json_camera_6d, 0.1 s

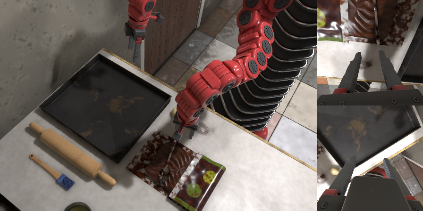R -98 -201 1159, -18 60 78, -29 -79 54, 60. L 91 101 1092, -1 47 88, -93 -33 17, 40. Camera 1083, 5 -55 -83
{"right": {"position": [-0.098, -0.201, 1.159], "rotation": [-0.940, 0.129, -0.315, -0.289, -0.792, 0.538], "gripper": 0.060}, "left": {"position": [0.091, 0.101, 1.092], "rotation": [-0.370, 0.820, -0.437, -0.929, -0.331, 0.166], "gripper": 0.040}}

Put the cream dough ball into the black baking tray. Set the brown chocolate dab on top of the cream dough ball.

{"right": {"position": [-0.065, -0.169, 1.192], "rotation": [-0.899, 0.115, -0.423, -0.351, -0.766, 0.538], "gripper": 0.060}, "left": {"position": [0.117, 0.077, 1.141], "rotation": [-0.435, 0.794, -0.424, -0.900, -0.384, 0.204], "gripper": 0.040}}
